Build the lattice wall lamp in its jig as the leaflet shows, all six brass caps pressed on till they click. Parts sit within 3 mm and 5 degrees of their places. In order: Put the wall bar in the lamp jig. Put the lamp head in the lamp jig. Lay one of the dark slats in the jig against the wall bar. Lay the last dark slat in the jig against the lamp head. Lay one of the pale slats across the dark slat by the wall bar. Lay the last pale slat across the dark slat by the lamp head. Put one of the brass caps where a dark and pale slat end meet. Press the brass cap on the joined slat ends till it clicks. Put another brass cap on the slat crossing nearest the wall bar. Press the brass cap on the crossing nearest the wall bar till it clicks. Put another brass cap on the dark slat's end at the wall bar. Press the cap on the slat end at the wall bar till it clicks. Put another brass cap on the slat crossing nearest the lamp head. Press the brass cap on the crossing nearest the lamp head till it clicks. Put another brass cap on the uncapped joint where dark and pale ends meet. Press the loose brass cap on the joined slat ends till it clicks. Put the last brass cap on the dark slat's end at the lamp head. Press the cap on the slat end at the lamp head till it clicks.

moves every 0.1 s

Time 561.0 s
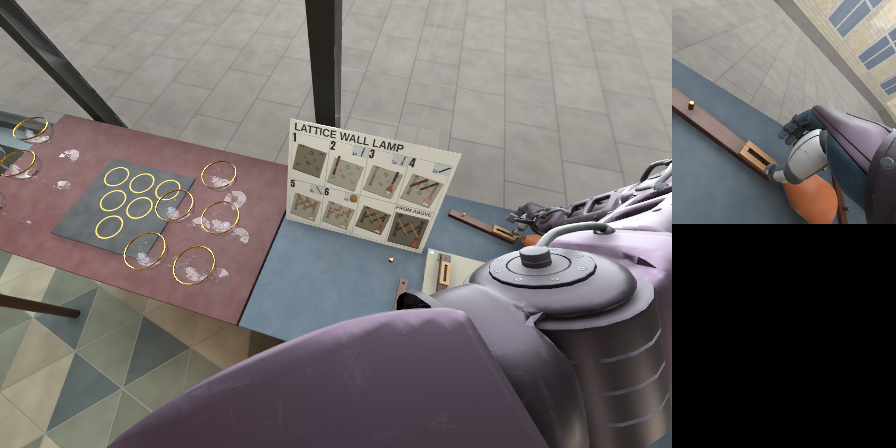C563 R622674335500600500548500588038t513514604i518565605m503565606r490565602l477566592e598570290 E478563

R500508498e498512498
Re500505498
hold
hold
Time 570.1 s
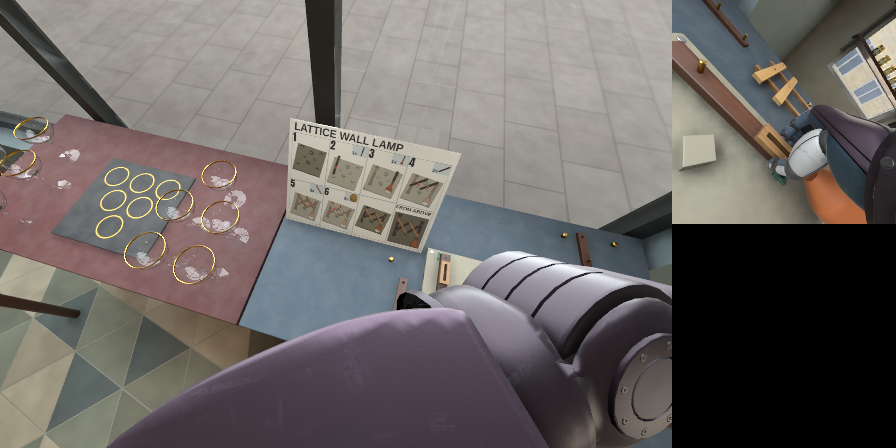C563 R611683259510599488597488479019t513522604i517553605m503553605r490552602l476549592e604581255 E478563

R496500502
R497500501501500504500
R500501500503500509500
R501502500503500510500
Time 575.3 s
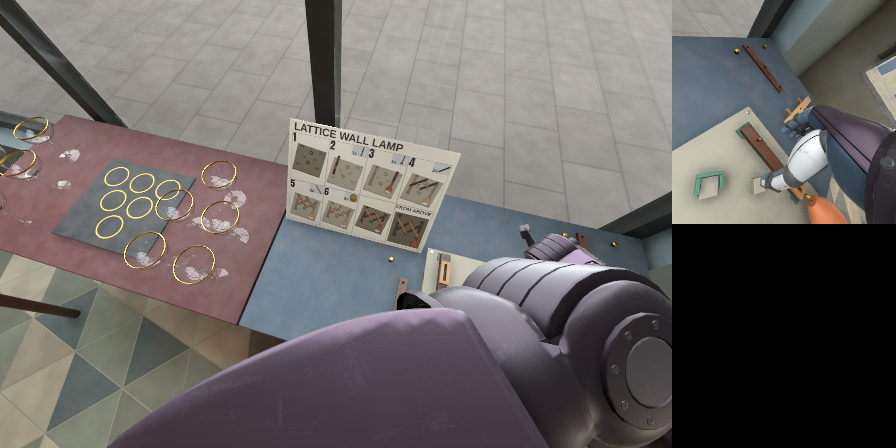C563 R610661293492599494599508493060t513503604i517576606m503576605r490576602l477577591e603581240 E478563

R496499564505495493500e507498563
R495503562506495492500e500499563
R495511558507495492500e494502560
R497517549507496493500e488511546
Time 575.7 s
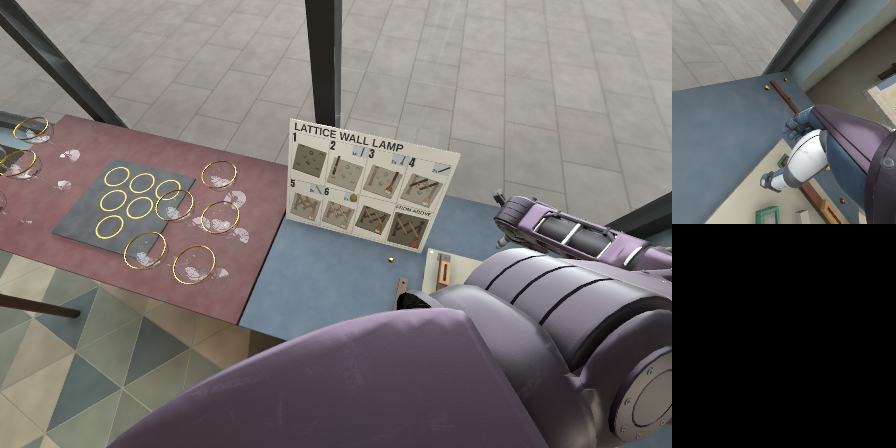C563 R609663319503600502600497500060t513503604i517576606m503576605r490576602l477577591e603581266 E478563

R499520530505497495500e487518525
R498519513503498497500e489519508
R498513502502498499500
R498504499501499500500
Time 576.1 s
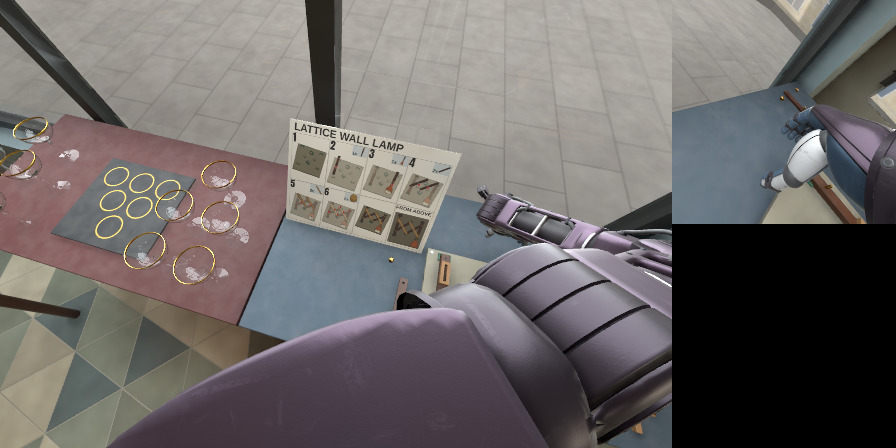C563 R609670327508599507600492503060t513503604i517576606m503576605r490576602l477577591e599587273 E478563

hold
R498500500
hold
hold
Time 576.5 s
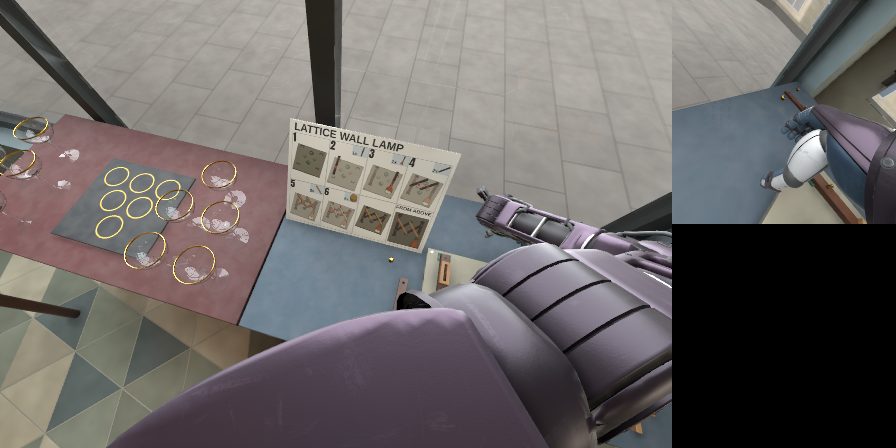C563 R609671327508599507600492503060t513503604i517576606m503576605r490576602l477577591e599587272 E478563

B498497498
B493489492
B488478485
B482468478
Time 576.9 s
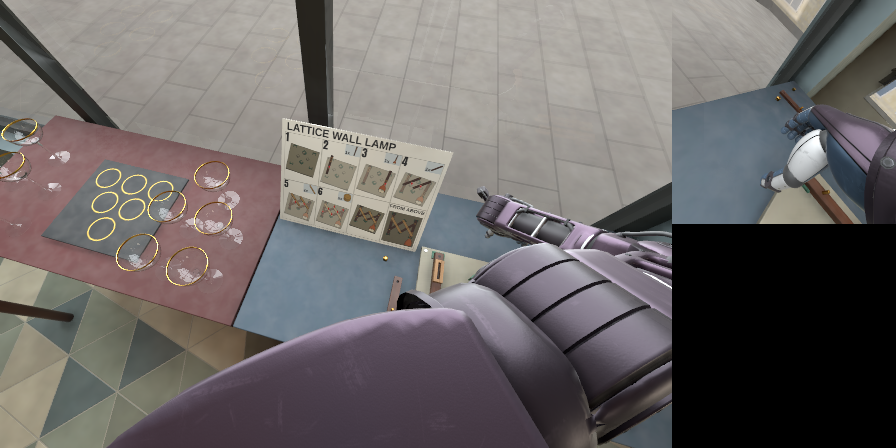C563 R610670327508599507600491503060t513503604i517576606m503576605r490576602l477577591e601588272 E478563

B477461473
B473455469
B471452466
B470450465
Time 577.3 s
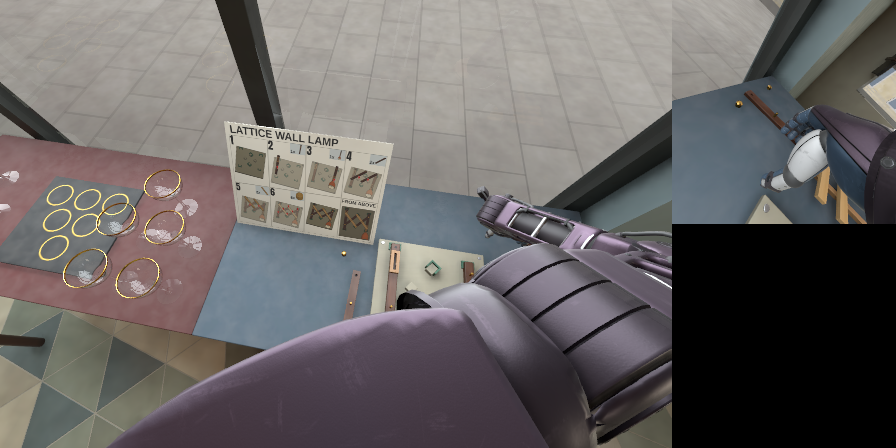C563 R609671327508599507600492503060t513503604i517576606m503576605r490576602l477577591e599587272 E478563

B470451465
B471453467
B474458470
B479465475
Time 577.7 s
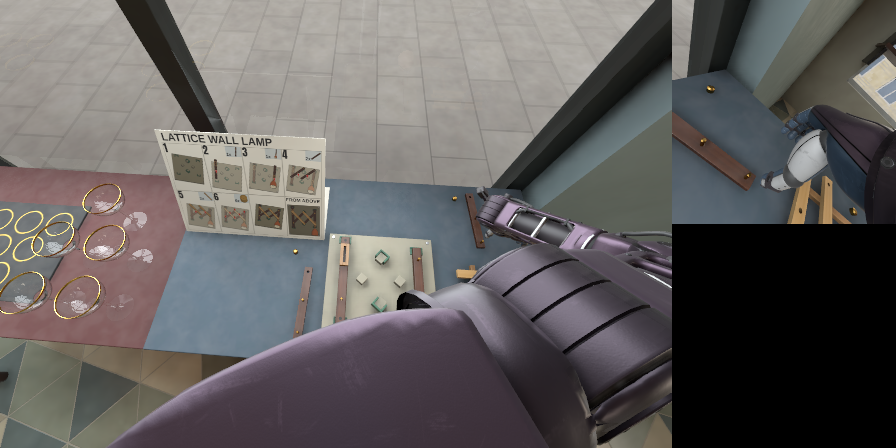C563 R608671327508599507600492503060t513503604i517576606m503576605r490576602l477577591e601587271 E478563

B484472481
B490482488
B496492495
hold
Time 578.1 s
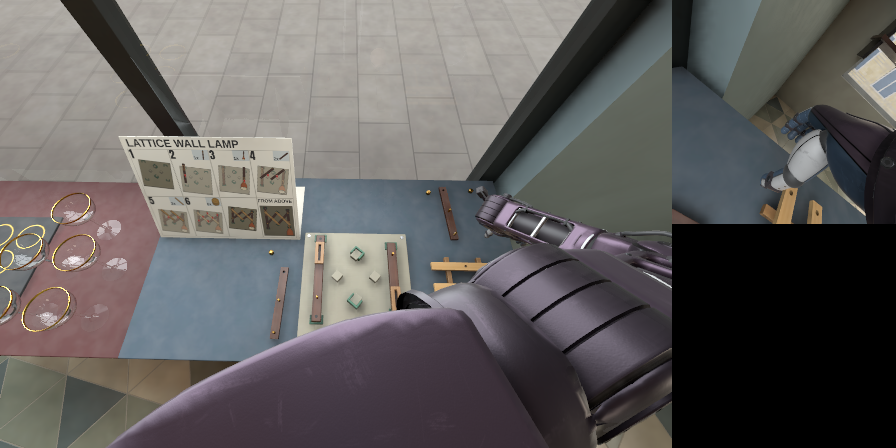C563 R608671327508599507600492504060t513503604i517576606m503576605r490576602l477577591e597587273 E478563

hold
hold
hold
R495502505502500498500
